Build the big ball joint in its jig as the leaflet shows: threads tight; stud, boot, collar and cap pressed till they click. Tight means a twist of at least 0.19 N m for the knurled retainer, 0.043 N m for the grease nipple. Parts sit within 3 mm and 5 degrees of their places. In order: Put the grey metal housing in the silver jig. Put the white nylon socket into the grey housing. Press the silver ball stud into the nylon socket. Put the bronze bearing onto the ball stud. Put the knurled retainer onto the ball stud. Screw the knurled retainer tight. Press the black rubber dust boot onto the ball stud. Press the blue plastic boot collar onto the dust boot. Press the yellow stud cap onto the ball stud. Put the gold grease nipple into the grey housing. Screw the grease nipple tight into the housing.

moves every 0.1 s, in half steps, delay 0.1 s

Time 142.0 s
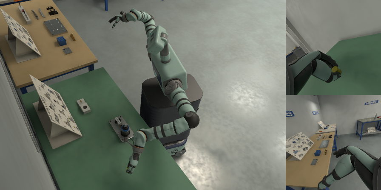C548 R460772674428562469470512595081t513490603i518589604m503590605e534783716 L502836411468593480498521598013t513474604i519449605m506448605e584772455

Re518468509 Le489484492
Re520466508 L503498501e488484495
Re517468507 L503498501e489486497
R503498501e514472504 Le490488498
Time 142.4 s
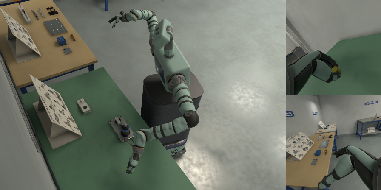C548 R460772674428562469470512595081t513490603i518589604m503590605e538777718 L503836411468593480498521598013t513474604i519449605m506448605e583768454

Re511476503 L501496502e493490499
R503496501e508482503 Le495494498
Re506488503
L503496501
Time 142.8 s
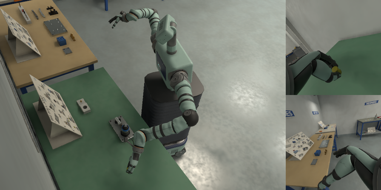C548 R460772674428562469470512595081t513490603i518589604m503590605e541771719 L502836411468593480498521598013t513474604i519449605m506448605e581766453

hold
R501496502
hold
hold
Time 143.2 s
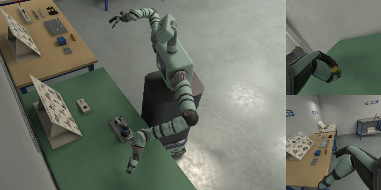C548 R460772674428562469470513595081t513490603i518589604m503590605e541771719 L502836411468593480498521598013t513474604i519449605m506448605e581766453

L502494504
L503490514500508500500
L505484527501516502500
L507474555504524503500
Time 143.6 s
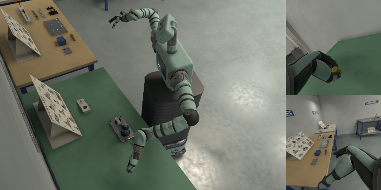C548 R460772674428562469470513595081t513490603i518589604m503590605e541771719 L503835413467593481502521598013t513474604i519449605m506448605e582765453

L506464580505530504500t501485496
L503460591505534504500t501483494i499507498m499509496
L500458595506536503500t502481494i499508498m499510496
L496456595507536501500t502481493
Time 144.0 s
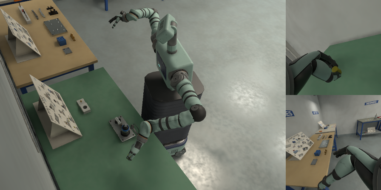C548 R460772674428562469470513595081t513490603i518589604m503590605e541771719 L503828431461592492523518595013t513474604i519449605m505448605e590758456

L493456594509536500500m499511495
L490458593510536497500
L488462592509536495500
L487466595510536493500
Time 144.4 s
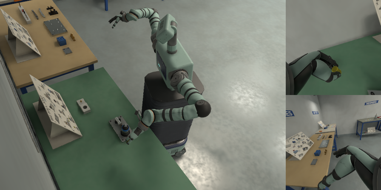C548 R460772674428562469470513595081t513490603i518589604m503590605e541771719 L500819452462592507548513587012t513473604i520449605m504448605e595752458

L484472599509534491500
L483482597509532491500
L485494592509532491500
L492510565507526492500
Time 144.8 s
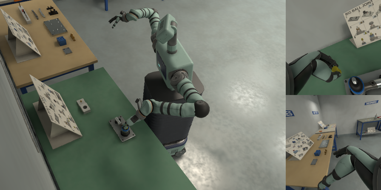C548 R460772674428562469470513595081t513490603i518589604m503590605e541771719 L497815474472594521569505573012t514473604i520449605m504448605e593752458

L497520538503516494500
L499514516503508496500t499485495i499508497m501510496
Lt499488496i499506498m501508497
hold
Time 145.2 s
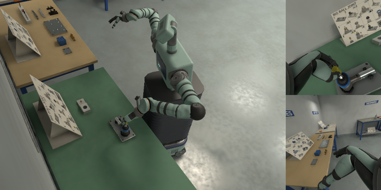C548 R460772674428562469470513595081t513490603i518589604m503590605e541771719 L495818481478594526576500565012t513473604i520449605m505448606e589755456

L503496501
L503498501
L502502504493500499500
L502508504487498498500
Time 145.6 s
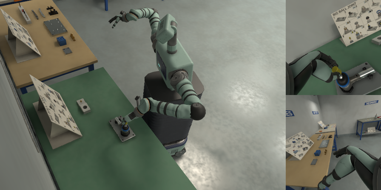C548 R460772674428562469470513595081t513490603i518589604m503590605e541771719 L496818481479594525576500565013t512474604i520449605m506448606e589755456

L501518502489498497500
L503528501492498497500
L503524501
L503516501
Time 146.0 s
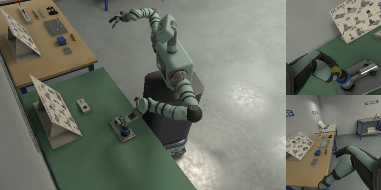C548 R460772674428562469470513595081t513490603i518589604m503590605e541771719 L496823481480596518575503566013t512474604i520449605m506448606e585759455

L503512501
L503510501e493500499
L502510499
L502512499t502486496i499506498m499510496
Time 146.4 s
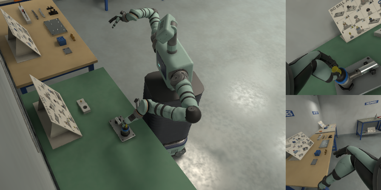C548 R460771674428562469470513595081t513490603i518589604m503590605e541771719 L496826481480596518575504566013t512474604i520449605m506448606e584760454

Lt502484495i499507497m499511495
Lt502482494i499508497
Lt502481493m499511495
hold
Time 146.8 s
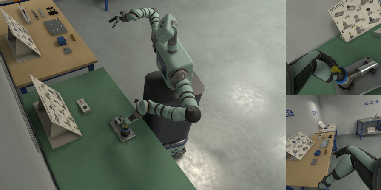C548 R460772674428562469470513595081t513490603i518589604m503590605e541771719 L496827481480596517575504566012t513474604i520450604m505449605e583760454

hold
L503502501
L503500501
L502498499
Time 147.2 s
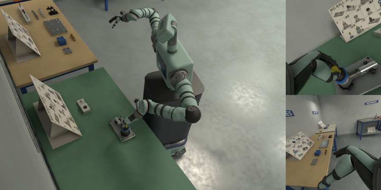C548 R460772674428562469470513595081t513490603i518589604m503590605e541771719 L496827482480596517575504566012t513474604i520450604m505449605e583760454

L502496499t501486496i499505499m500508497
Lt500495499i499502500m500503499
Lt500501500i500499500m500499500
hold
Lt500501500i500498500m500498500
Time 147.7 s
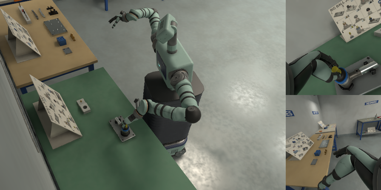C548 R460772674428562469470513595081t513490603i518589604m503590605e541771719 L496827481480596518575504566014t513475604i520449605m505448605e583760454

Lt500502500i500498500m500498500
Lt500505500i500494500m500494500
Lt500505500i500494500m500494500
hold
Lm501498500
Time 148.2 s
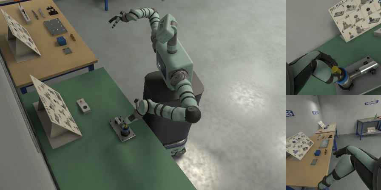C548 R460772674428562469470513595081t513490603i518589604m503590605e541771719 L496827481480596518575503566024t513479604i520443605m505442605e583760454

hold
Li500499500
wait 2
L505478497
L505460497
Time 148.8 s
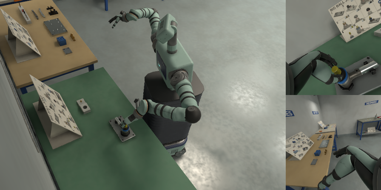C548 R460772674428562469470513595081t513490603i518589604m503590605e541771719 L496826481480596518575503566028t513481604i520440605m506440605e583760454

L495460507
L477472521t500498500i500502500m500502500
L452484539t500495499i499502500m500503499
L433494553501500502500t500498500m500502500
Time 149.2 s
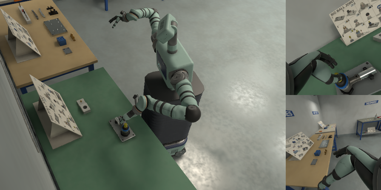C548 R461771674428562469470513595081t513490603i518589604m503590605e541771719 L492819484480596518575503566026t513480604i520441605m506441605e583758455

L423500561t500495499i499502499m500502499
L423502563499500503500t501489498i500505499m500505499
L424502562500500504500t500501500i501500500m500500501e394536526
L423504561t500504501m500498501e401530532
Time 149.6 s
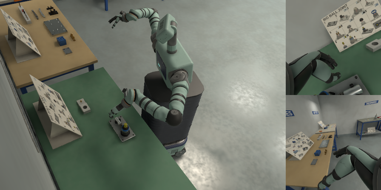C548 R460772674428562469470513595081t513490603i518589604m503590605e541771719 L475820497480596518575504566015t513473603i520445604m506445604e560769455

L423506559i500497501m500497501e407530538
L419506556499498503500e411528545
L418504554
L418506554499500503500
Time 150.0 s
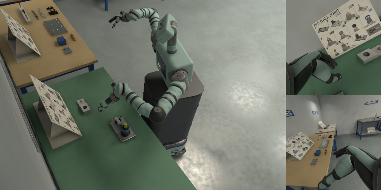C548 R460772674428562469470513595081t513490603i518589604m503590605e541771719 L456822510479596518575504566023t513478604i520442605m506442605e539775463

L416506551499502503500
L417506548497504499500
L418506550494506497500
L417506553490506494500
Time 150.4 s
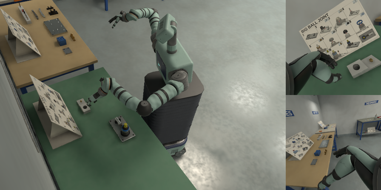C548 R460772674428562469470513595081t513490603i518589604m503590605e541771719 L437824521481597516576504565024t513479604i520442605m506442605e522779477

L421512560486510487500
L430518569483514484500
L445526572483514484500
L458532567485510488500
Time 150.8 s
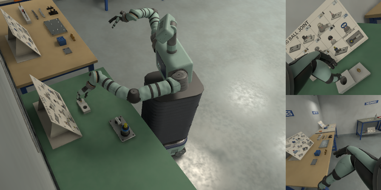C548 R460772674428562469470513595081t513490603i518589604m503590605e541771719 L420828536494600507582501558024t513479604i520442605m506442605e507780501

L472532546487508493500
L488528524492504497500
L497516506
hold
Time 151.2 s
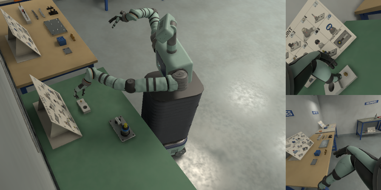C548 R460772675428562469470513595081t513490603i518589604m503590605e541771719 L415835545501600500584499554024t513479604i520442605m506442605e502783523

L503498496
hold
L504500498
L504516498
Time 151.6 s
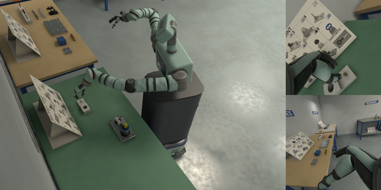C548 R460772674428562469470513595081t513490603i518589604m503590605e541771719 L415835545500600500584500554024t513479604i520442605m506442605e502783525

L504534498
L504542498
L504542498
L504534500
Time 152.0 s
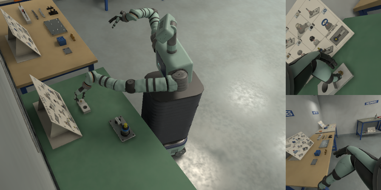C548 R460772674428562469470513595081t513490603i518589604m503590605e541771719 L414843545500600500584500554024t513479604i520442605m506442605e503787527

L505522497
L505510497
hold
hold
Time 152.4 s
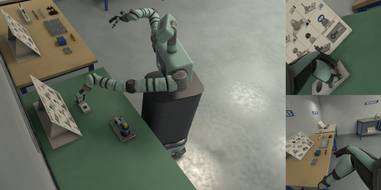C548 R460772674428562469470513595081t513490603i518589604m503590605e541771719 L415848545500600500584500554024t513479604i520442605m506442605e503789529

L504502498
hold
Lt500501500
Lt500498500i500503500m500503500
Lt500495500i500505500m500505500
Lt500496500m500505500
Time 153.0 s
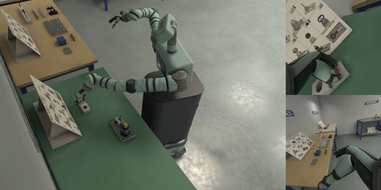C548 R460772674428562469470513595081t513490603i518589604m503590605e541771719 L415848545500600500584500554023t513479604i520442605m506443605e503790530

Lt500495500i500505500m500505500
Lt500495500i500505500m500505500
Lt500495500i500505500m500505500
Lt500494500i500506500m500505500
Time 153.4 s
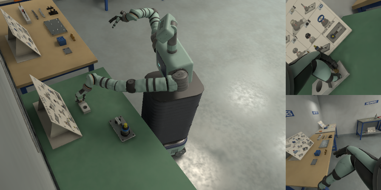C548 R461772674428562469470513595081t513490603i518589604m503590605e541771719 L415847545500600500584500554015t512477605i520449606m506449605e503790530

Lt500492500i500506500m500501500
Lt500492499i500506499
Lt500490499
Lt500490499i500501500
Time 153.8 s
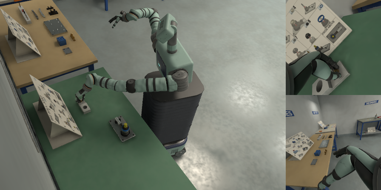C548 R460772674428562469470513595081t513490603i518589604m503590605e541770719 L415847545500600500584500554008t512474606i520455606m506451606e503789530

Lt501493498i499501500m500503499
Lt501489496i499504498m499506497
Lt502488496i498506498m499507497
Lt501488496i499505498
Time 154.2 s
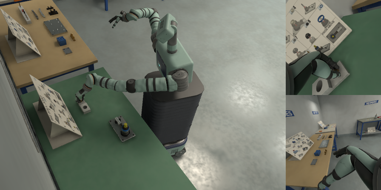C548 R461772674428562469470513595081t513490603i518589604m503590605e541770719 L415847545500600500584500554005t512472605i520456606m506451606e503789530

L504500495t501487496
L506484495500498500500
L511462490497496499500
L533450476490488498500e497470447
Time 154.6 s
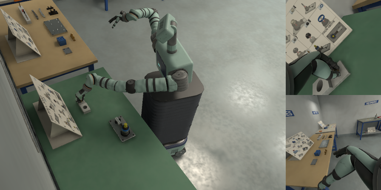C548 R460772674428562469470513595081t513490603i518589604m503590605e541771719 L415847544500600500584500554004t512471605i520457605m505452605e503789528

L557450459486478499500
L573460446485474497500
L577472441488474495500
L579480440493476495500
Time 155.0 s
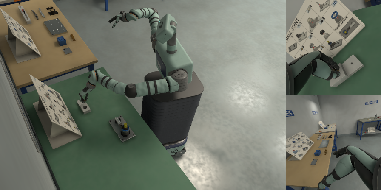C548 R460772674428562469470513595081t513490603i518589604m503590605e541771719 L425837536501600491576505565004t512471605i520457605m505452605e504784512

L581484439495478496500
L584486440498480496500
L586488439501482497500
L586488439504486500500
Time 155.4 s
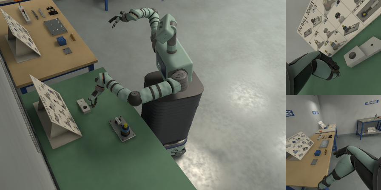C548 R460772674428562469470513594081t513490603i518589604m503590605e541771719 L443834524504599488564506576004t512471605i520457605m505452605e510781495

L585488442506488499500
L585490442506488499500
L584492440505488502500
L586494439505490502500
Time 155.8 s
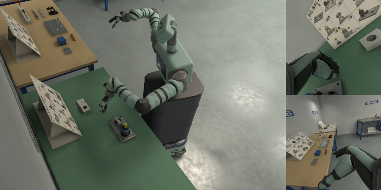C548 R460772674428562469470513594081t513490603i518589604m503590605e541771719 L461832511503600493557504582004t512471605i520457605m505452605e521776477

L586496441507492501500
L583500443507492501500
L576504447505492502500
L556510461504492500500
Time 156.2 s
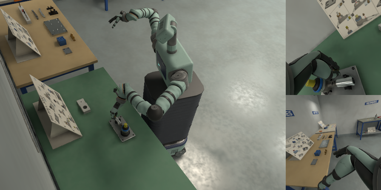C548 R460772674428562469470513594081t513490603i518589604m503590605e541771719 L480832499501600498552502586004t512471605i520457605m505452605e538773464

L535514477
L517510489502498499500
L504502495500498500500
L502498499
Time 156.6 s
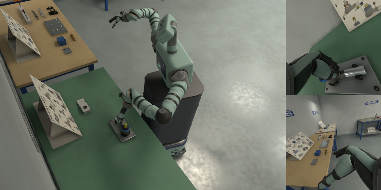C548 R460772674428562469470513595081t513490603i518589604m503590605e541771719 L488834493500600500549500587004t512471605i520457605m505452605e547772459

hold
Lt500489496i498505498m500507497
L503506501
L502514499
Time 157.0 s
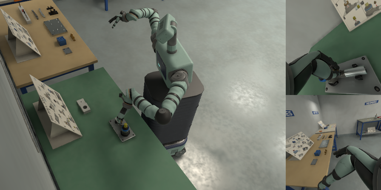C548 R460772674428562469470513595081t513490603i518589604m503590605e541771719 L488834493500600500548500588004t512471605i520457605m505452605e547772459

L500516500
L500512500t500490497m500506497
Lt500492498i500504499m500505498
hold
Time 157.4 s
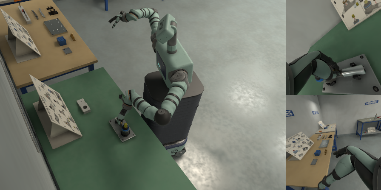C548 R460772674428562469470513595081t513490603i518589604m503590605e541771719 L488838493500600500548500588003t512470605i519457605m505452606e546775459

Lt500491498m500506498
Lt500490497i499504498m500507497
L503500501500508500500t500487496i498505498m499508496
L503498501502544499500t501481493i497507497m499511495
L504498500502582499500t502480492m499512494e572496473
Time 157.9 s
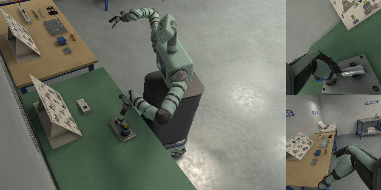C548 R460772674428562469470513595081t513490603i518589604m503590605e541771719 L488838493500600499550500586002t512470605i520458605m506451606e547775459

L506498499501600502500
L506498499501604502500
L504498498501604502500t501482493i500503499m498511495
L504498498503604501500t501483493i500504498m498512494
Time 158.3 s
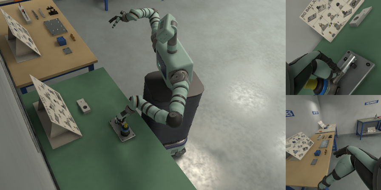C548 R461771674428562469470513595081t513490603i518589604m503590605e541771719 L488838494501600500594499535000t512469604i518462603m506450606e563772454

L504498498503596501500
L504498498501588502500m499513494
L501496497502564504500
L499496498502530504500
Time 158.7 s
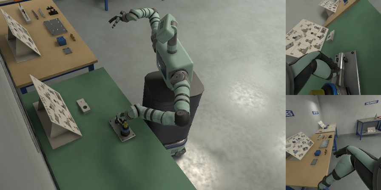C548 R460772674428562469470513595081t513490603i518589604m503590605e541771719 L489838494501600499593498463000t513468604i520462603m504451605e570767453

Lt499492497i499502499m501506497
Lt499500500i500501500m501499500
Lt499501500i500499500m501498500
Lt499501500i500498500m500498500
